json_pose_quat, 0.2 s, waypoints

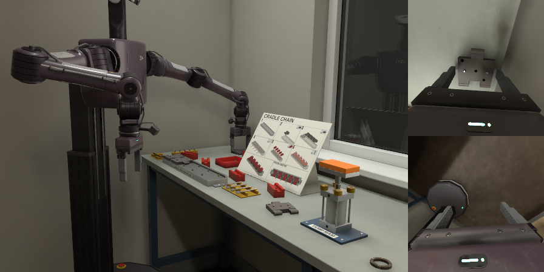R 283 -368 138, -1 0 -100, 7 -100 0, 110. L 449 636 28, 0 0 -100, 69 72 0, 93. Base. Camera 850 -1461 471, -28 95 -17, 96 28 0
{"right": {"position": [0.283, -0.368, 0.138], "rotation": [0.001, 0.999, 0.035, -0.004], "gripper": 0.110}, "left": {"position": [0.449, 0.636, 0.028], "rotation": [0.002, -0.374, -0.928, 0.000], "gripper": 0.093}, "base": [0.000, 0.000, 0.000]}

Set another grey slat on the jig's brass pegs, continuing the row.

{"right": {"position": [0.283, -0.368, 0.139]}, "left": {"position": [0.449, 0.636, 0.020], "rotation": [0.002, -0.373, -0.928, -0.001]}}
